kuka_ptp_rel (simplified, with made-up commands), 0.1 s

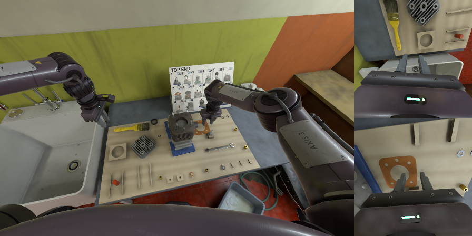R joints 82 7 -127 39 -57 23 118, 621 -158 825, 0 1 -100, 24 -97 -1, 39. L joints 119 59 -132 98 -71 12 -142, 480 362 992, 1 -1 -100, -100 -4 -1, 30. Torso joints 791. Base. Head 3 52. Camera 132 6 1495, 61 3 -79, 5 -100 0

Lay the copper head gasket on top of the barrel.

R: PTP_REL {A1 -0.29, A2 0.00, A3 0.02, A4 -0.05, A5 0.19, A6 -0.19, A7 0.03}
